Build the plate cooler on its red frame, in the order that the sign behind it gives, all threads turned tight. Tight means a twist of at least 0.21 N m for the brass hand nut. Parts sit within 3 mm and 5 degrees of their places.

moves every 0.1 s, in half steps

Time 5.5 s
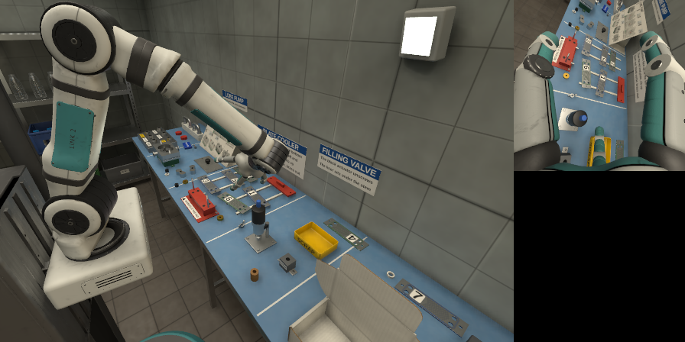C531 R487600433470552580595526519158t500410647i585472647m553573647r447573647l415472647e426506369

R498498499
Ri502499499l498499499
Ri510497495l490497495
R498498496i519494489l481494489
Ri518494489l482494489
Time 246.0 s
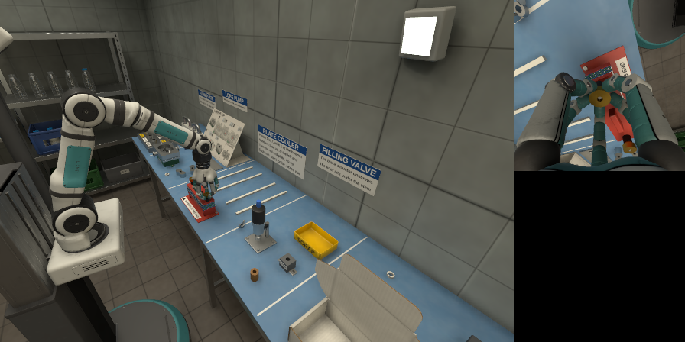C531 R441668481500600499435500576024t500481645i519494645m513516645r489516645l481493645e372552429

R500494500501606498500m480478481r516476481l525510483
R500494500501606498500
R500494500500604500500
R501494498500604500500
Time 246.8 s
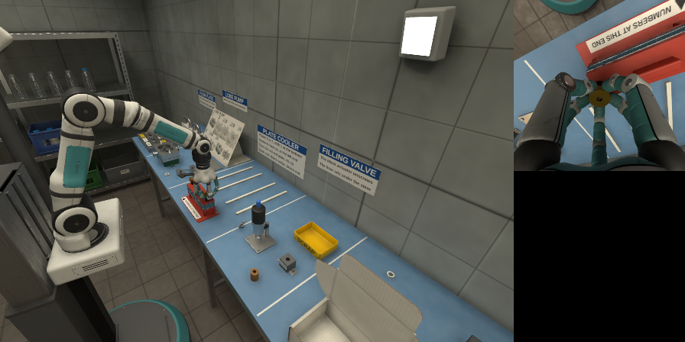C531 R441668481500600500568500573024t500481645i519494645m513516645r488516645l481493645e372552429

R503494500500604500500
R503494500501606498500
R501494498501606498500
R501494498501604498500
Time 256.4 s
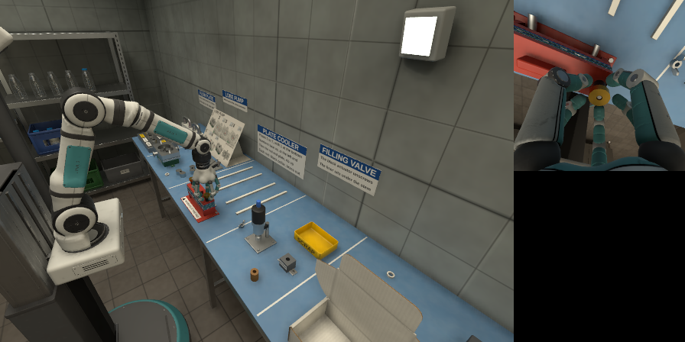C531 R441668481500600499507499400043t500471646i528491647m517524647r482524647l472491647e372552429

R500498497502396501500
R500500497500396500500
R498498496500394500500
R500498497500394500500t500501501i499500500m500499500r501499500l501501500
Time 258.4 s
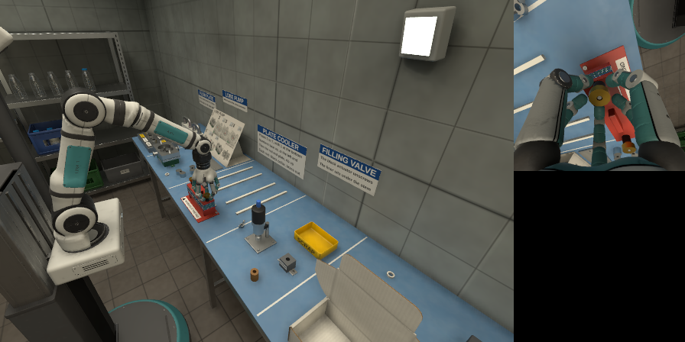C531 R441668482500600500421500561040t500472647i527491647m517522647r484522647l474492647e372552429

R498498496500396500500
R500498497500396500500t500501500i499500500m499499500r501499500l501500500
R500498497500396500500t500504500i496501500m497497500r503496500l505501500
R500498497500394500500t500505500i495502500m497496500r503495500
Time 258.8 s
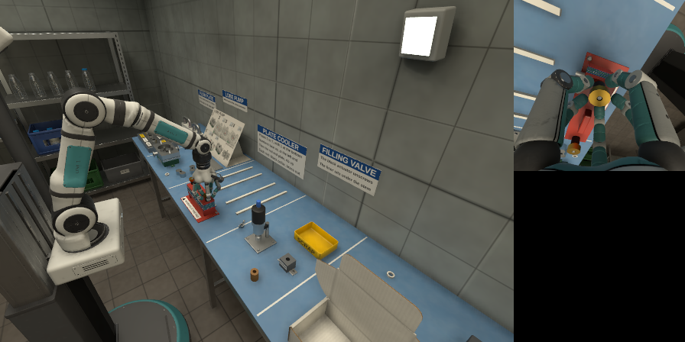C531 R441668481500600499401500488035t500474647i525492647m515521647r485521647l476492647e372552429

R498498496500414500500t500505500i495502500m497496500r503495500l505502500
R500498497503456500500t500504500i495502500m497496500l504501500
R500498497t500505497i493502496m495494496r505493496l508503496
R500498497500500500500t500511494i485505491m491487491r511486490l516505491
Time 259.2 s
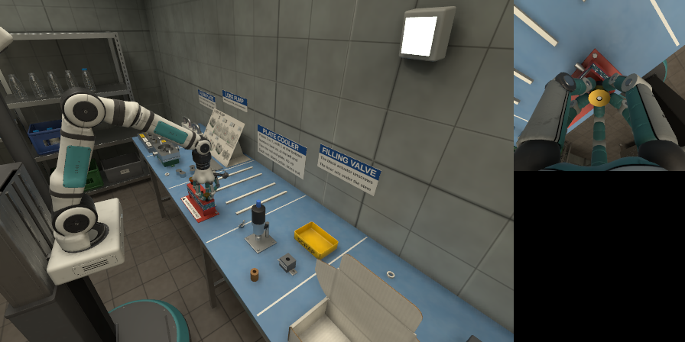C531 R441668481500600500409500459028t500478646i520493646m512517646r487518647l480494647e372551429

Rt500513493i484505490m490485489r512484488l518506489
Rt500509495i489504494m493489493r509488492l513504492
Rt500510495i487505493m492487492r509486491l515505492
Rt500511494i487505492m491487491r510485490l515505491
R500492497t500512494i486505492m491486491l516506491
hold
Rt500513493i485506491m490485490r511483489l518506490
Rt500515492i482506489m488483488r512481487l520507488
Rt500516490i480507487m487481486r514479484l522507485
R500492497500504500500t500517490i479508486m487480485r514478484l523508484
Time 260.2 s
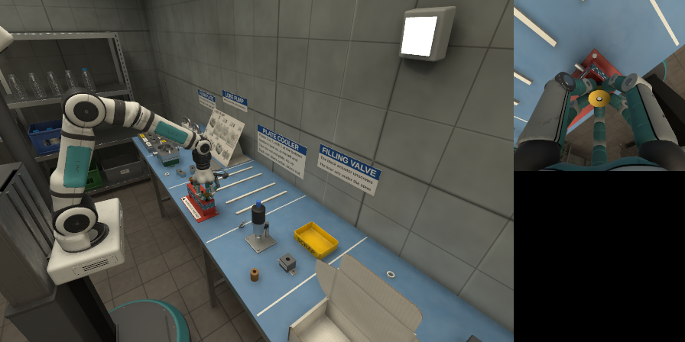C531 R441669481500600500408500460025t500479646i519494645m512517645r488517646l481494646e372552429

R500492497500538500500l523508485
R500492497500578500500t500518490i478508486m486479484r515477483l524508484
R500492497501600498500i478509485r514476482
R500492497501604498500t500518489l525507483
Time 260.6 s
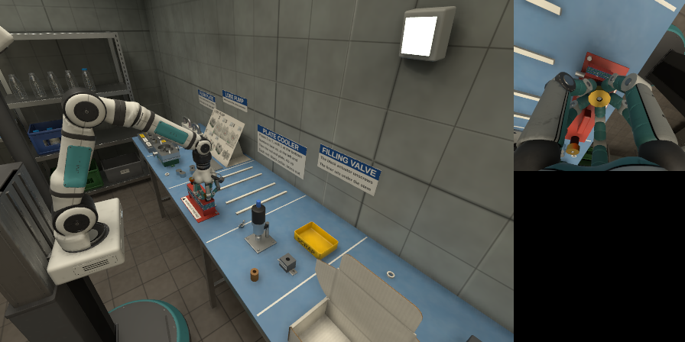C531 R441669481500600500400500506025t500480645i519493645m512516645r489518646l481495645e372552429

R500492497500604500500i479509486l525506484
R500492497500606500500t500517490
R500492497500606500500
R500492497500604500500
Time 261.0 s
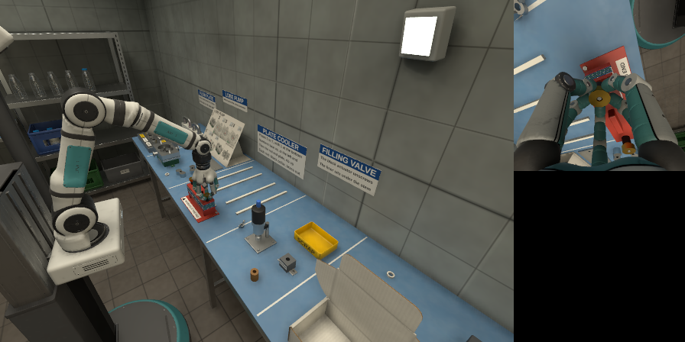C531 R441669481500600500434500575025t500480645i519493645m512516645r489517646l481495645e372552429

R500492497500604500500
R500492497500606500500i479510486m485480484r512475482
R500492497500606500500
R500492497500604500500
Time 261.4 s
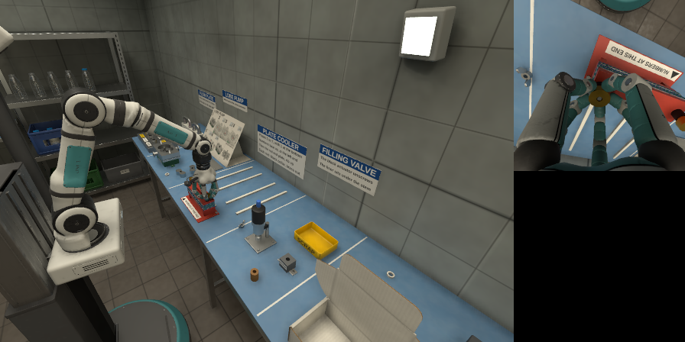C531 R441669481500600500505500600025t500479645i519493645m512516645r488517646l481494645e372552429

R500492497498604499500
R500492497500604500500
R500492497500604500500
R500492497500606500500
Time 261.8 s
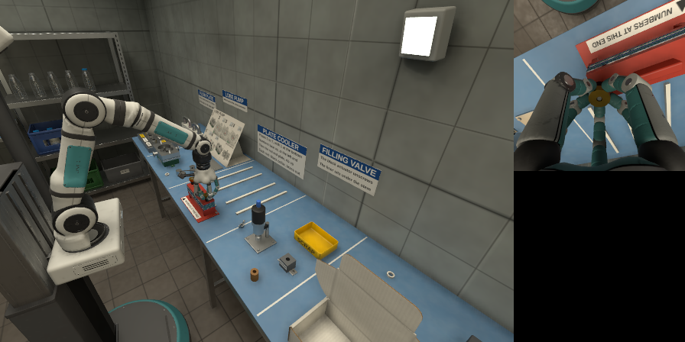C531 R441669481500600500566500575025t500479645i519493645m512516645r488517646l481494645e372552429

R500492497500606500500t500518489i479510486
R500492497501604498500
R500492497500604497500
R500492497500604500500
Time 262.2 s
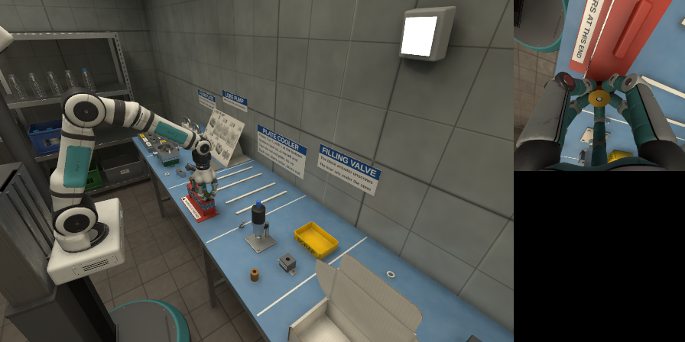C531 R441669481500600500600500497025t500479645i519493645m512516645r488517646l481494645e372552429

R500492497500606500500t500519489m485479484r513474482l526507483
R500492497500606500500
R500492497500604500500
R500492497501604498500
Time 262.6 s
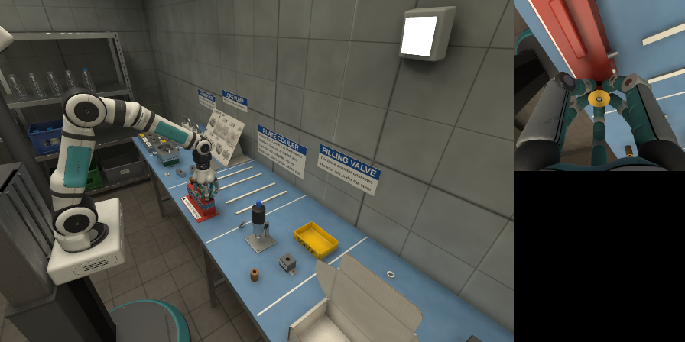C531 R441669481499600500569500427025t500479645i519494645m511516645r488516646l481493646e373552429

R500492497501604498500
R500492497500604500500m487479485r513475482l525508483
R500494497500606500500
R500494497498606499500t500512494i487506493m492487492r508484490l516505491
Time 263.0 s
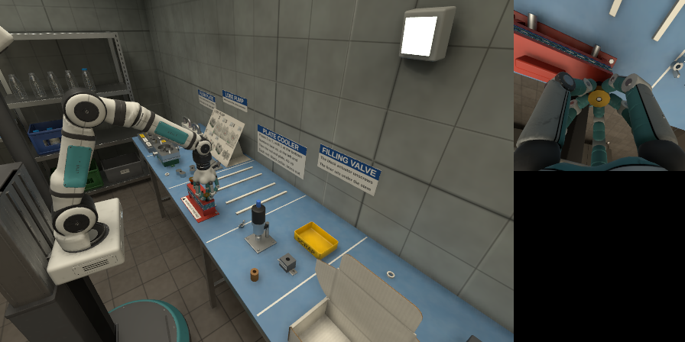C531 R441669481500600500498500400025t500479645i519494645m511517645r487516646l481493646e373552429

R500492497500604500500t500502499i498501499m498498499r502497499l503501499
R500494497500598500500t500499500i501500500m500501500r500501500l500499500
R500494497500562500500l500499500
R498496499500522500500t500499499i501500499m500500499r500500499l500499499
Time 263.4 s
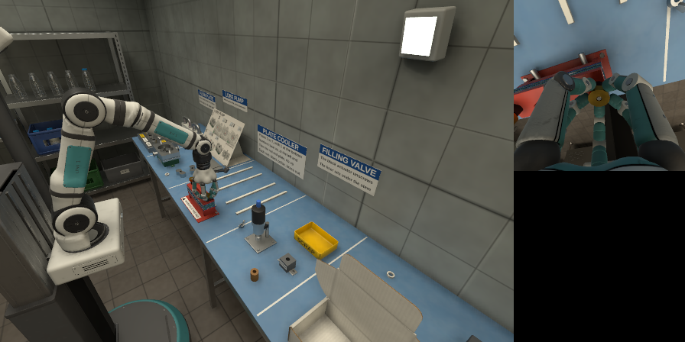C531 R441668481500600500438500421029t500478646i520493645m512518646r486519647l479493647e372552429

Rm501500499r499499499
Rt500496500i504499500m502503499r498501499l497499499
Rt500495501i507498501m504505500r496504499l493498500
R498498496t500495502m505505501r496505500
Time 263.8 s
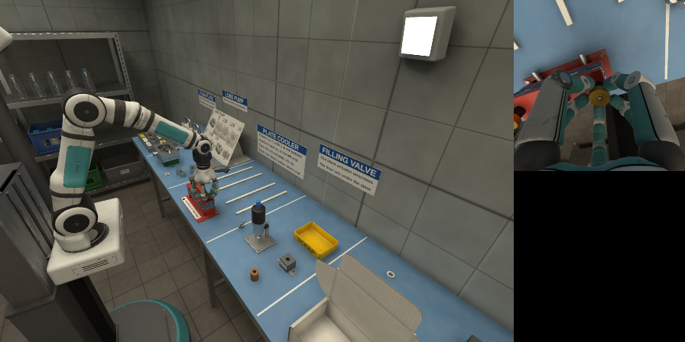C531 R441668482500600500437500422033t500475645i522493645m513520645r485520646l478492646e373552429

R497500495t500497501r498504500l496499501
Ri502499501m502501501r499502501l498500501
Rt500499500
Rt500499500
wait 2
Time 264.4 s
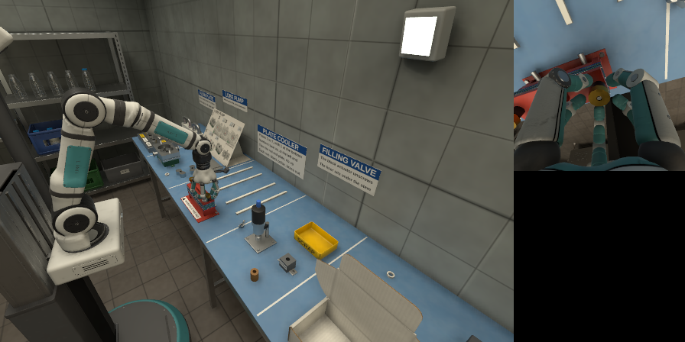C531 R441669481499600500437499422043t500471647i528491647m517524646r482524647l472491647e372552429

R498498496500458500500
R498498496500414500500
R500498497501396498500
R498498499501396498500
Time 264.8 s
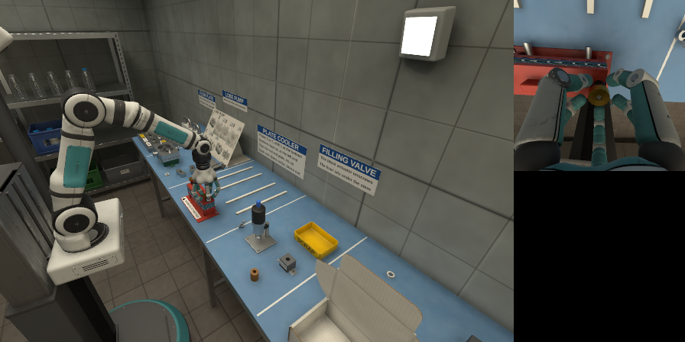C531 R441669481500600500482500402043t500471647i528491647m517524646r482524647l472491647e372552429

R498498499500396500500
R500498497500396500500
R500498497500396500500
R498498496500396500500
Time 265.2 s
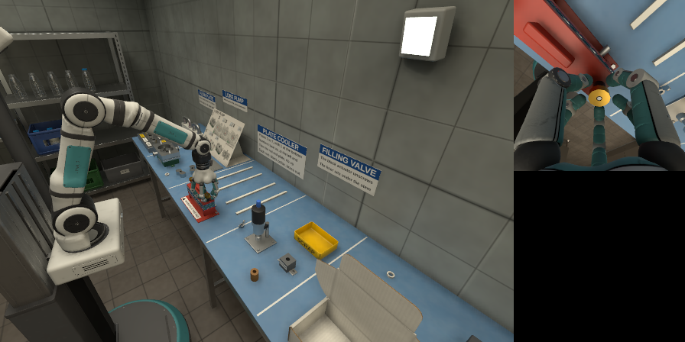C531 R441669481500600500556500417043t500471647i528491647m517524646r482524647l472491647e372552429

R498498496500396500500t500501500i499500500r501499500l501501500
R500498497500396500500t500502499i497501499m498498499r502497499l504501499
R500498497499396502500t500501500i499500500m500500501r501499500l501500500
R500498497499394502500t500502499i497501499m498498499r502498499l503501499
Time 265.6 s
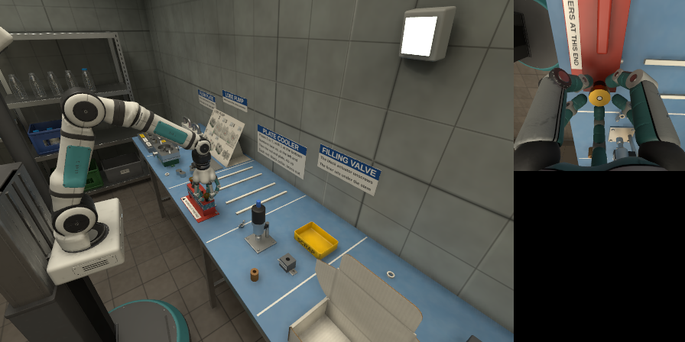C531 R441669481500600499598500480040t500472646i526491646m517523646r483523646l474491646e372552429

R500498497502394501500t500505498i493502497m496494497r505494497l507502497
R498498496502396501500t500500501i500500501m500499500r500500501l499500500
R498498496500396500500m501501501r499501501
R498498499500396500500i504499502m502503502l496499502
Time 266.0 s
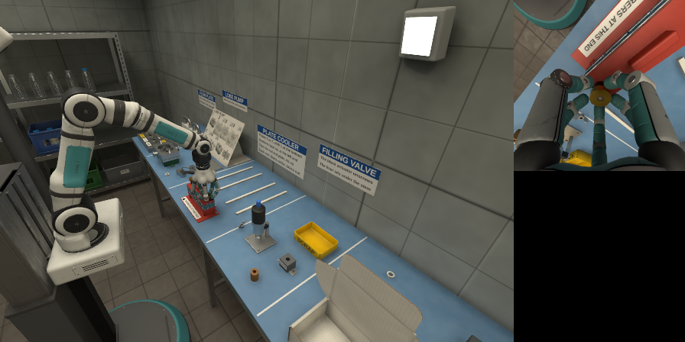C531 R441669481500600500584500555037t500473647i525492646m516521646r485521646l475492646e372552429

R498498499500396500500t500499500
R500498497500396500500
R500498497500396500500
R500498497500396500500
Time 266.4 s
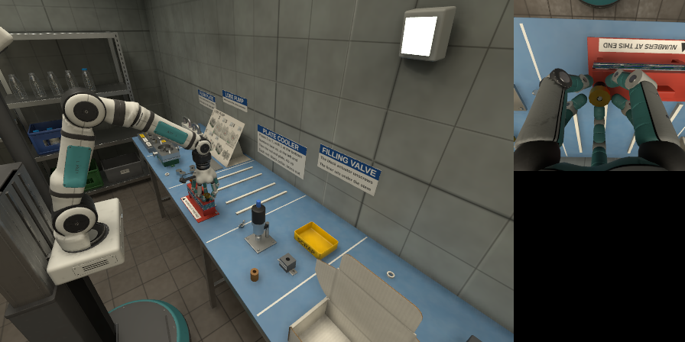C531 R441669481500600499521501598039t500472647i527491647m516522647r484522647l473491647e372552429

R498498496500396500500
R498496496500394500500
R500496497502394501500
R498498499502396501500
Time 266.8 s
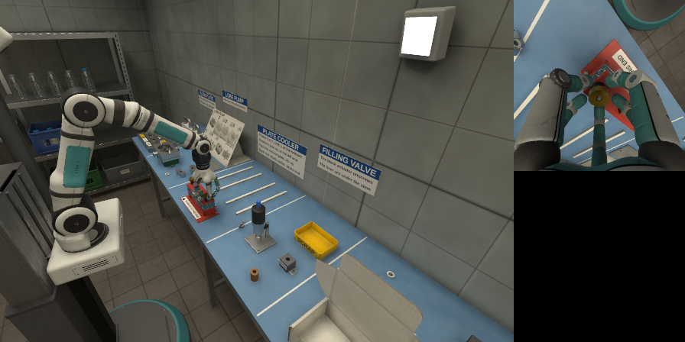C531 R441668481500600500446500584039t500472647i527491647m516522647r484522647l473491647e372552429

R498500499500396500500
R498498496500396500500
R500498497500396500500
R500498497500396500500t500503500i497501500m498497500r502498500l504501500
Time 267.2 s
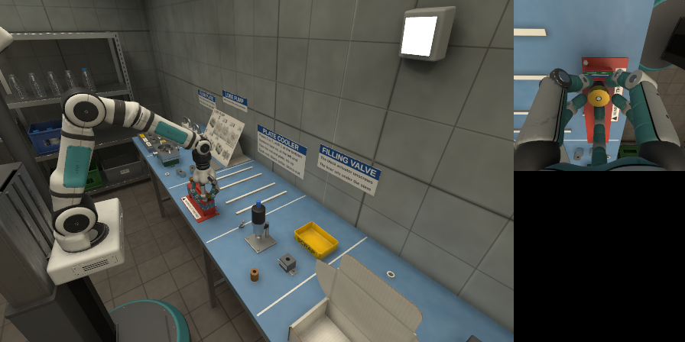C531 R441669481500600499403500523039t500472647i527491647m516522647r484522647l473491647e372552429

R500498497500396500500t500505500i495502500m497496500r503496500l505502500
R498498496502406501500t500505500i495502500m497496500l505502500
R498498496503442500500t500505500i495502500m497496500r503496500l506502500
R500498497501480498500t500504499i494502498m497495498r503496498l506502498
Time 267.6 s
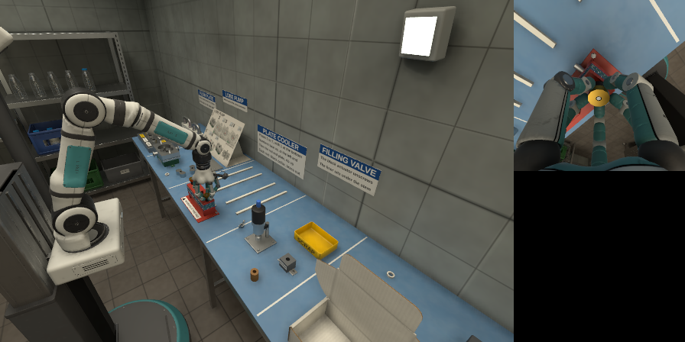C531 R441669481499600500407499463031t500477647i522493647m514519647r486519647l478493647e372552429

Rt500512493i483505490m489486490r510486490l518506489
Rt500515491i479507486m486481486r513481486l523508485
R498496496500510500500t500512493i484505490m489485490r510486490l518507489
R498496496500548500500i484505491m489486490r510486491l518507489
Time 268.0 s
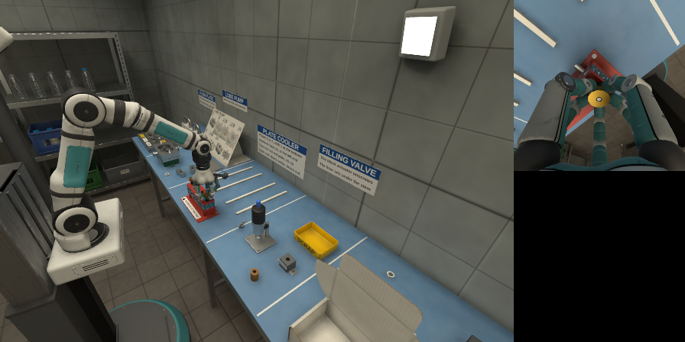C531 R441669481500600500407500462025t500479645i519494645m513516646r488516645l480493646e372552429

R498496496500586500500t500513493i482505489m487484488r511484489l520508487
R498496496500602500500t500516491i479506486m485481485r513481486l524509484
R500496497500606500500t500519489i475508483m483478482r516478483l528510481
R500496497500606500500t500520488i474508482m482477481r517477481l529511479
